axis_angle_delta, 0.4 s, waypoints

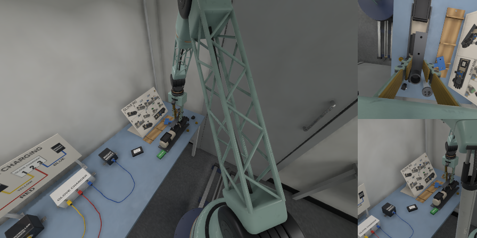R 788 13 161, 0 0 -100, 71 70 0, 39. Base. Head -14 44. Camera 60 190 857, 70 -18 -69, -25 -97 0

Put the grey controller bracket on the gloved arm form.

position: -0.8 -0.8 -0.9; rotation: 0.51 0.82 0.27 0.6; gripper: 3.0
base: 0.0 0.0 0.0
